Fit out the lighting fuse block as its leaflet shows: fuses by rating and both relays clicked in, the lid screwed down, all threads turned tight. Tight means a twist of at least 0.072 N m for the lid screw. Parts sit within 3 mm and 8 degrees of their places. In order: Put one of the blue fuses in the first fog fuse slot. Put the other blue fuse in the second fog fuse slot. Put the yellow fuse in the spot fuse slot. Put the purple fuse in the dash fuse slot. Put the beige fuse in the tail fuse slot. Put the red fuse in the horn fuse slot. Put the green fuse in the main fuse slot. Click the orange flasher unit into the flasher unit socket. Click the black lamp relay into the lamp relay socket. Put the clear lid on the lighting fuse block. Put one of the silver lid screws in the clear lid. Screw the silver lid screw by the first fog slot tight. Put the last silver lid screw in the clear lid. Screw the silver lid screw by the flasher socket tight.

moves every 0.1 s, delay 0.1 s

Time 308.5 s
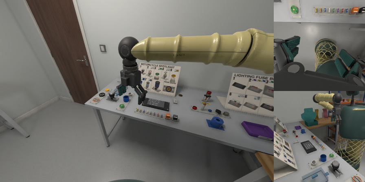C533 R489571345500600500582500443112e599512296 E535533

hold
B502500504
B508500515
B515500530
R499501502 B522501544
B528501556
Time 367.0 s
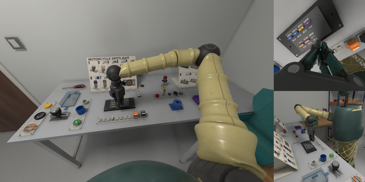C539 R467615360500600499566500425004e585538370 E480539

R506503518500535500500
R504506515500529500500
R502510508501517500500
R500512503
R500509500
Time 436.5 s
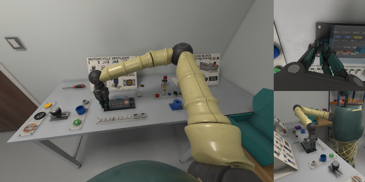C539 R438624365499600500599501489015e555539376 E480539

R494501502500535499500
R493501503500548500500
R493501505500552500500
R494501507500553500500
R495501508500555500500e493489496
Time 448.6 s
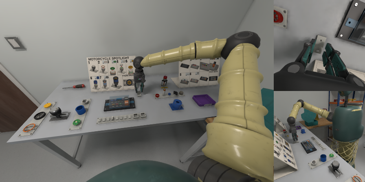C539 R500618403500600500401500487033e605525355 E480539

R500513500
R499510500
hold
R500501499
R500500499500500500482
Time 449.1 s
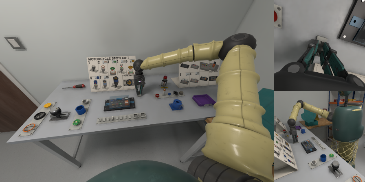C539 R500623403500600500401500487018e604526357 E480539

hold
hold
hold
hold
hold
R500490500
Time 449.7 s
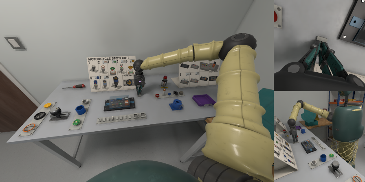C539 R500624403500600500401500487008e604526356 E480539

R500480500
R499470499
R498465498500498500500e505491493
R497471496500488500500
R495480493500476500500
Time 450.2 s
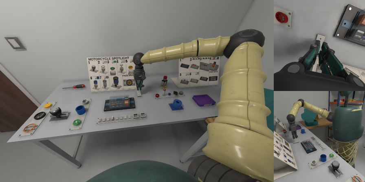C539 R500610402500600500401500483008e606523354 E480539

R494490491500466500500
R494495491500461500500
R495498490500459500500
R494499490500459500500
R493500489500459500500
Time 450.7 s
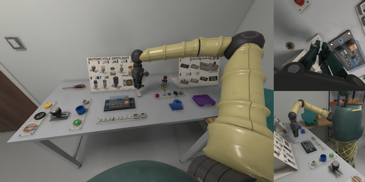C539 R497606397500600500435500424008e607524354 E480539

R493500489499459500500
R493500489499459500500e500510505
R493500489500459500500e501510504
R494500489500459500500e500507503
R493499489500459500500e500507503
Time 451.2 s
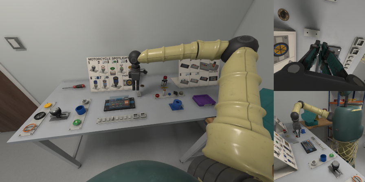C539 R494606392500600500508500400008e607528356 E480539

R493499489500458500500
R493501489499458500500
R493500490499459500500
R494501490500459500500
R495502490500459501500
